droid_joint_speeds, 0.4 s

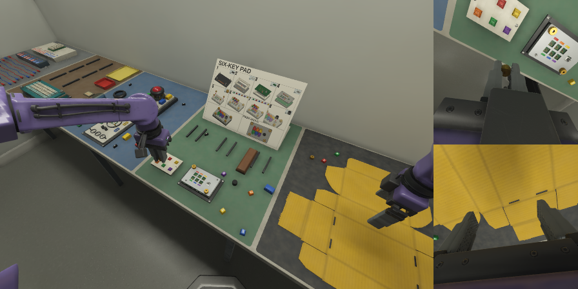R joints 142 113 51 128 28 141 95, 336 -440 153, 0 0 -100, -77 64 0, 94. L joints 130 37 41 103 -41 -76 56, 507 205 139, 0 0 -100, -19 -98 0, 15. Torso joints 744. Base. Camera 128 2 638, 66 1 -75, 2 -100 0

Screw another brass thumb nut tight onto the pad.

[0.00, 0.00, 0.00, 0.00, 0.00, 0.00, 0.00, 0.00, 0.09, -0.51, -0.29, 0.05, 0.19, 0.56, 1.66, 0.90, 0.001, 0.000, 0.000, 0.000]
